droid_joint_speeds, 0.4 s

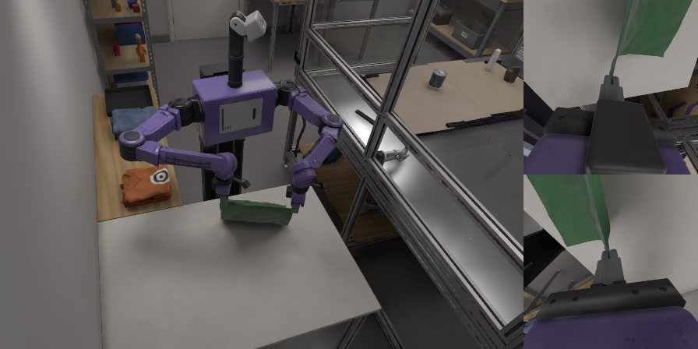R joints 100 57 80 121 62 104 -29, 426 -185 189, 0 0 -100, 87 -50 0, 2. L joints 88 19 95 74 -54 -115 -27, 570 59 199, -1 0 -100, -87 50 1, 2. Torso joints 757. Base. Camera 1357 -528 1329, -63 34 -70, 41 91 7

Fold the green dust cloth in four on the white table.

[-0.13, -0.04, -0.09, -0.26, -0.04, -0.19, -0.13, 1.00, -0.14, -0.32, 0.03, -0.55, -0.23, 0.14, -0.30, 1.00, 0.001, 0.000, 0.000, 0.000]
